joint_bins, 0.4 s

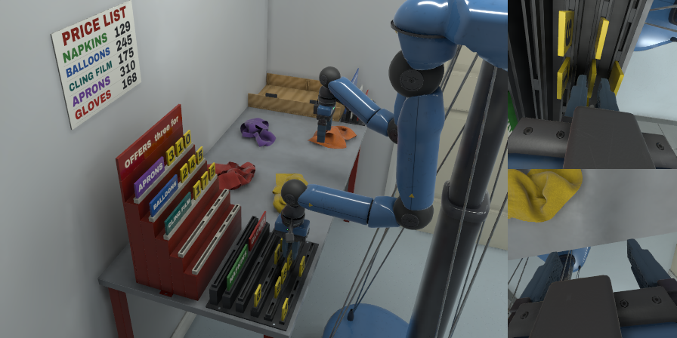R joints 24 -4 118 0 -114 -23, 371 -342 212, 0 0 -100, 0 -100 0, 94. L joints -5 -15 104 0 -89 -85, 337 197 78, 0 1 -100, -100 -1 0, 18. Torso joints 845. Base. Camera 66 1286 1097, 28 -79 -54, -94 -34 1

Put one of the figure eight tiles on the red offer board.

128 128 128 128 128 128 255 129 129 121 129 134 127 49 128 128 128 128
